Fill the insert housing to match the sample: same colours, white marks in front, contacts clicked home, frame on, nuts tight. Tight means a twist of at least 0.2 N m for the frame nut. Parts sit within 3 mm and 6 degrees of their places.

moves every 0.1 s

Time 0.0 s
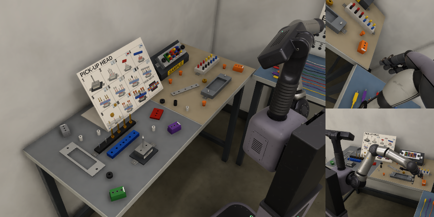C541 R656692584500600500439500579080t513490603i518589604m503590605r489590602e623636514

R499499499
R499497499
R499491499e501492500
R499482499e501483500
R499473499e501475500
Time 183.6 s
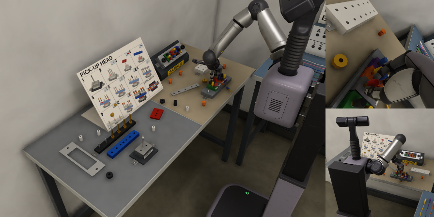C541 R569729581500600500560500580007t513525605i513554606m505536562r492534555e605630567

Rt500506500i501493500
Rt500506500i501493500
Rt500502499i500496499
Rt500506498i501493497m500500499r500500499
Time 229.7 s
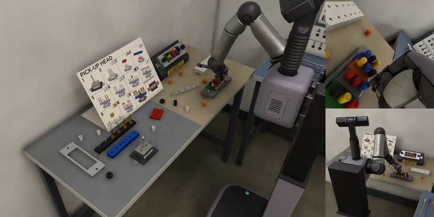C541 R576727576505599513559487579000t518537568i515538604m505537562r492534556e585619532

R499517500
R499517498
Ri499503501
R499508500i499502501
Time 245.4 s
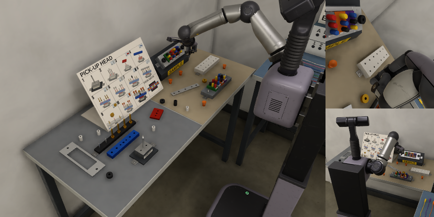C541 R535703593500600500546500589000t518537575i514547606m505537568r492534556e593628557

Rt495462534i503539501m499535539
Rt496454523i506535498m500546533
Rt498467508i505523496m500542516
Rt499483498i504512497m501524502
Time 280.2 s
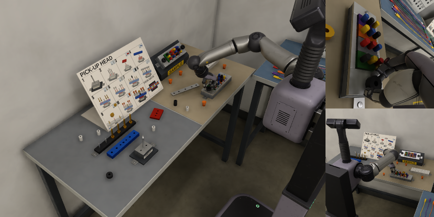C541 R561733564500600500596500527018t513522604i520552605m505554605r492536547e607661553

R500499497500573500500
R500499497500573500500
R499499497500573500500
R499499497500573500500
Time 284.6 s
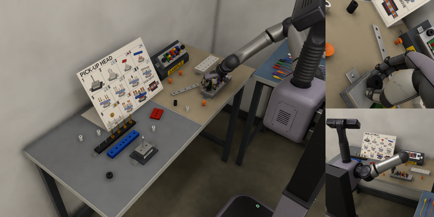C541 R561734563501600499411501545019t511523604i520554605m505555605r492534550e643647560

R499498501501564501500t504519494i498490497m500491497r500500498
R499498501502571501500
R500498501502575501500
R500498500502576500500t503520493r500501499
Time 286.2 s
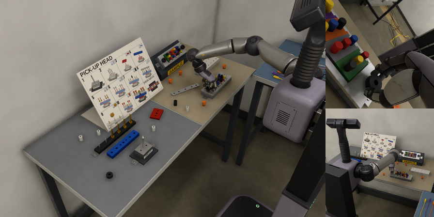C541 R561734564500600500582500443019t513523604i520554605m505554605r492536547e605665552

R499499498500575500500t503516496i499492498m500494498
R499499498500576500500t501505499i499497499m500498499
R499499498500573500500t500499500i500501500m500501500
R499498498499559500500t499498500i500502500m500502500
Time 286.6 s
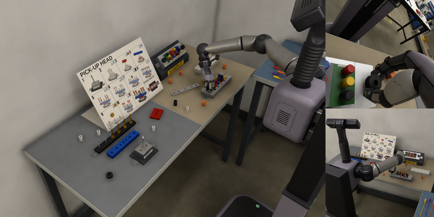C541 R561734563500600501515501401022t513521604i520555605m505555605r492536547e617667558

R500498498499537500500t500497500i500503500m500504500
R500499498499499500500t500497500i500504500m500505500
R500499499500465500500t501496500i500506500m500506500r500499504
R500499499500440500500t500498500m500504500
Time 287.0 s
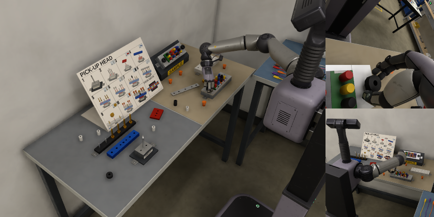C541 R561734563499600500516500401031t513517604i520560605m505561605r492535549e620666560

R500499499500429500500r500500505
R501499499500425499500r500499505
R501498499500424499500
R500498499501424499500r500499503
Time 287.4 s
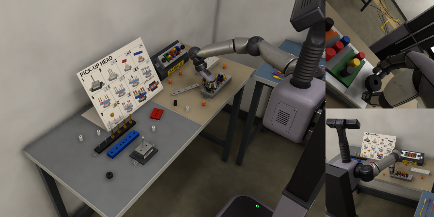C541 R561734563499600500576501435033t513516604i520562605m505562605r492534554e607667554

R500498500501424499500
R500498500501424499500
R500498500500424499500
R500498500500424499500e514477505
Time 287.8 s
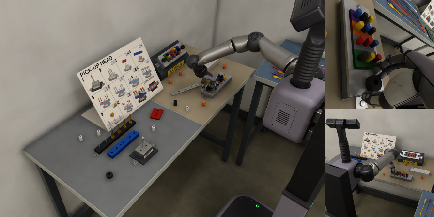C541 R561734564500600500597500524033t513516604i520562605m505562605r492534555e605661552

R500499499500425499500
R500499499500425500500
R500499499500425500500
R500499499500425500500
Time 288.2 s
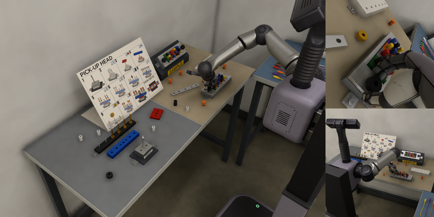C541 R561734564500600500556500583032t513516604i520562605m505561605r492534555e613653555

R499499498500425500500
R499500499500424500500m500504501e551488513
R499499498500424500500m500502500
R500499497500424500500m500501500
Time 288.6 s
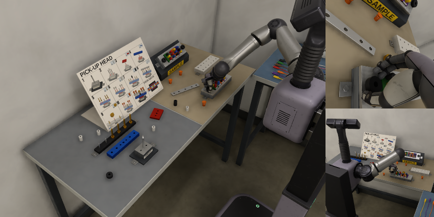C541 R561734564500600500477500597033t513516604i520562605m505563605r492534555e627648559

R500499497500425500500t500504500i499496500m500496500
R500499497500425500500t500505500i499495500m500495500e543494502
R500500497499427501500i500495500m500495500
R500499499500442502500t500504500i500495500m500495500
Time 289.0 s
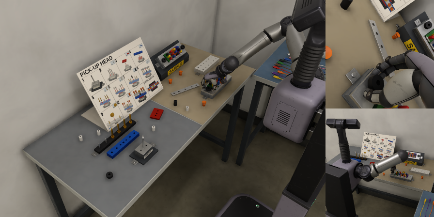C541 R561735563502600499408502539024t513521604i520557605m505559605r492534555e641645560

R498497501500462503500t500504500i500495500m500499500
R498497501501493502500i500495500m500500499e501497499
R499497501501519501500t500499500i500495500m500501500
R500498502500537500500i500495500
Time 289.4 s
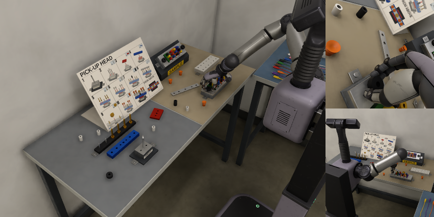C541 R561734563501600499405501531022t513521605i520552606m505558605r492534555e640642558

R500498503501552500500t500502500i500498500
R500498503501563500500t501509498i499496498m500497499
R500498502502571501500t501516496i498493497m500493498r500500498e463510500
R500498502502574501500t502522492i498489495m500490496
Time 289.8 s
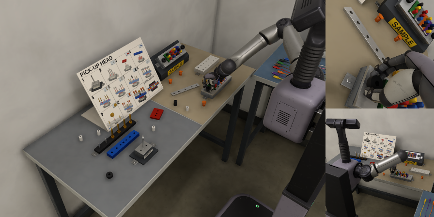C541 R561734563501600499437502578019t513523604i521552605m505557605r492534555e637648560

R501498501502575501500r500500497
R501498501501576500500t501522493i498488496
R502498500501576500500i497489497r500500498
R502498499501576499500i497490497r500500498
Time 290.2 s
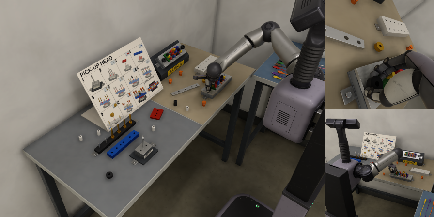C541 R561734564499600499525501597017t512523604i521551605m506555604r492534552e620651557

R502498498501576499500e461522488
R502498498500576499500t502522492r500500498
R502498497500576499500
R502498497500575499500i498489496r500500498
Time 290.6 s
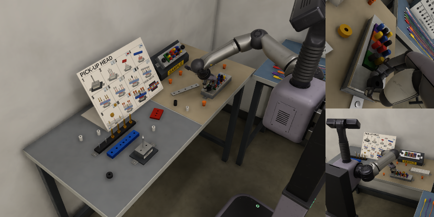C541 R561734564500600500589500546017t512524604i520552606m506556605r492534550e609658554

R502498496500575499500
R501498496500575500500
R501498496500575500500r500501499
R500498496500575500500
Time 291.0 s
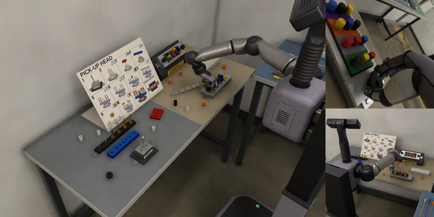C541 R561734564500600500594500466017t513524604i520552606m506556605r492534548e605665552

R499498496500575500500
R499498496500576500500t501518494i498490497m499493498r500501499
R498498496500576501500t500508498i499496499m500497499
R498498496500575501500t500499500i500501500m500501500r500499500
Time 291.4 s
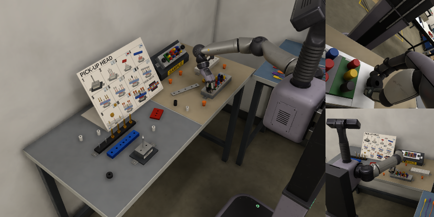C541 R562734564500600501547500412018t513523604i521552606m505556605r492536547e612669556

R497498497499562501500t500498500i500502500m500502500r500499501
R497498498499545501500t499498500i500503500m500503500
R498499498499526500500t499497500i500503500m500504500
Rt499496499i500509499m500506500r500500503
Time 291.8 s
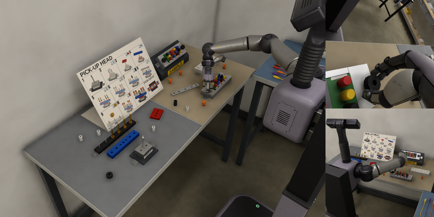C541 R561734563500600500492500400026t513519605i521555606m505559605r492535548e624667561

R501499499t499496499i499507499m500503500r500499505
Rt500498500
Rr500500504
Rr500500503
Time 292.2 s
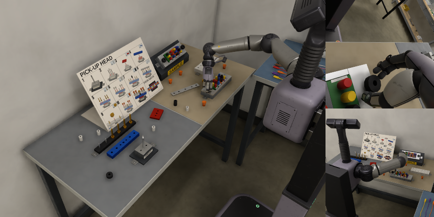C541 R561734563500600500488500401034t513516604i520562605m505562605r492534554e626667561

Rt500501500
hold
R501499500500492500500
R501499500500470500500
R501500499500448500500
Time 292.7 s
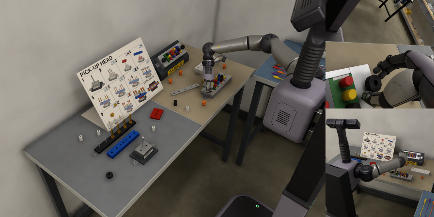C541 R561734564500600500497500400033t513516604i520562605m505562605r492534555e624668561

R500500499500433500500
R500499498500427500500
R500498499500425500500
R500498499500425499500
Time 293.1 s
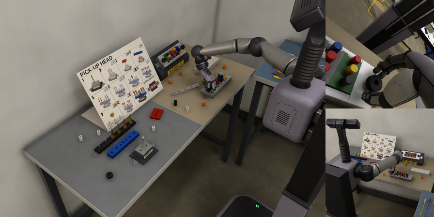C541 R561734564499600500558500419033t513516604i520562605m505562605r492534555e609668555

R500498499501424499500
R500498499501424499500
R500498500501424499500
R500498499500425499500
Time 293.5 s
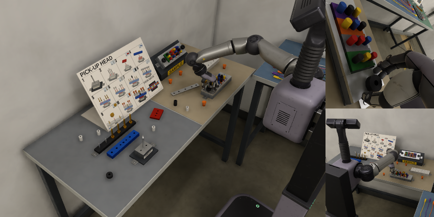C541 R561734564499600500600501499033t513516604i520562605m505562605r492534555e606663552

R500499499500425499500
R500499499500425499500
R500499499500425500500
R500499499500425500500e536478512
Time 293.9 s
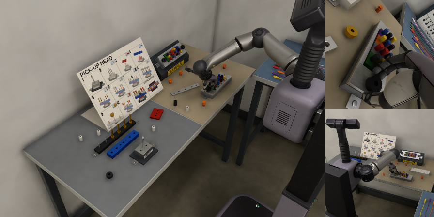C541 R561734564500600500568500573033t513516604i520562605m505561605r492534555e611655554

R500499499500424500500m500502501
R500499500500424500500
R500500499500424499500e554490513
R500500498500425500500
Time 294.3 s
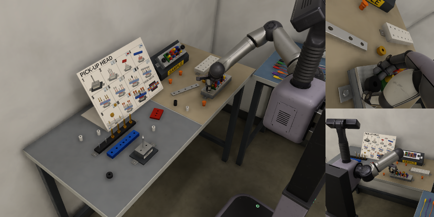C541 R561734564500600500491500600033t513516604i520562605m505562605r492534555e625650558

R499500497500425500500
R500499497500425500500t500505500i500496500m500495500
R500499497500426500500e539492500
R500499498499431501500i500496500m500494500
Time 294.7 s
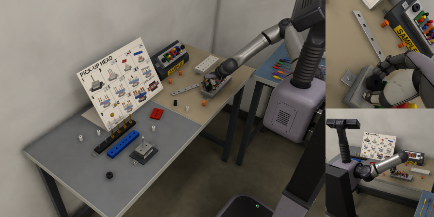C541 R561734563502600500420501560027t513520604i520560605m505559605r492534555e641648561

R499498500499447502500t500504500i500496500m500494500
R498497501t500504500i500496500m500499499
R498497501501498502500i500496500m500500499
R499498501501522501500t500499500i500496500
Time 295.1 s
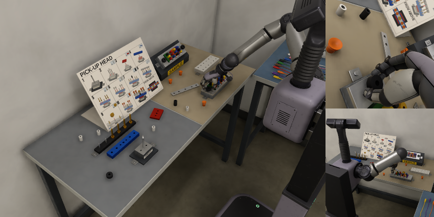C541 R561734563501600499402501520022t513522605i520556605m505557605r492534555e640642558

R500498502501538500500i500496500
R500498503501553500500t500501500i500501500
R499498502501563501500t500509498i499497499m500496499r500500499
R499498501502571501500t501517495i498493497m500492497r500500498
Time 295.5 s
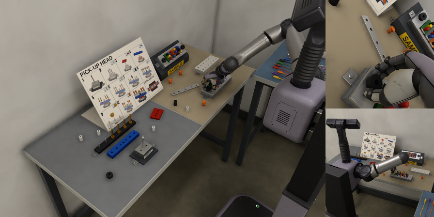C541 R561734563501600499424502565022t513522605i520556605m505557605r492534555e641649561

R500498501502574501500t502522492i498489496m500490496r500500497
R500498500502576500500m500492497
R500498500502576500500t503522493r500500498
R501498500501576500500r500500498
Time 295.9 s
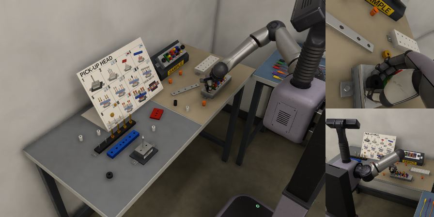C541 R561735564500600499496501600019t511523604i520554605m506555604r492534552e624651559

R501498500501576500500r500500498
R501498499501576499500r500500498
R501498499501576499500
R501498499500576499500t505522493r500500498
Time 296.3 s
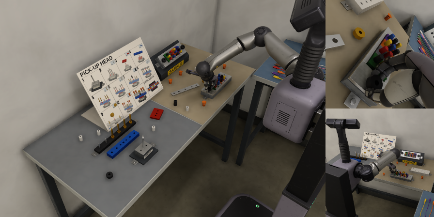C541 R561735564500600500571500570019t511523604i520554605m506555604r492534550e611656554

R501498499500576500500
R501498498500576500500
R501498498500576500500t506522492r500501499e489519496
R501498498500576500500
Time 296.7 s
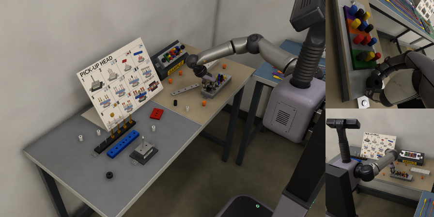C541 R561735564500600500600500505019t511523604i520554605m506555604r492534548e605664552

R500498498500576500500
R500498499500576500500
R500498499500576500500t503517495i499491498m499494498r500501499
R500498499500576501500t501507498i499497499m500498499r500501500
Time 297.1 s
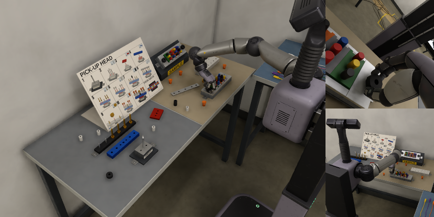C541 R561735564500600501563500423019t513523604i520555605m505555604r492535548e609667555

R500498499499575501500t500499500i500501500m500501500r500499500e553499522
R500498499499561501500t500498500i500502500m501502500r500499501
R499498499499544501500t500497500i500503500m500503500
R499498499499525501500t501497500i500504500m500504500
